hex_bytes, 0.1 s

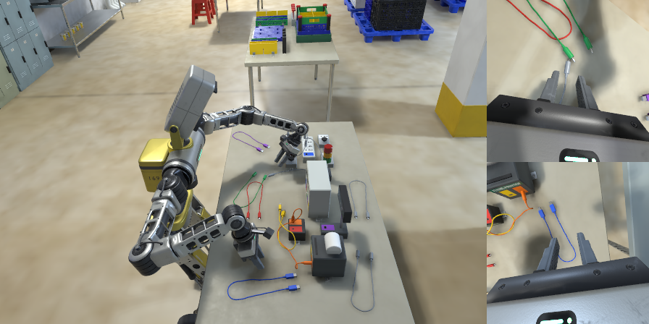R -11 970 749, 33 94 -3, -7 0 -100, 34. L 104 1132 1480, -57 79 -22, -35 1 94, 32. Base. Camera 1208, -4 60 80, 100 7 0

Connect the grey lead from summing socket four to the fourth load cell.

800800800800800800B2081080787C8118037E9B6A800800800
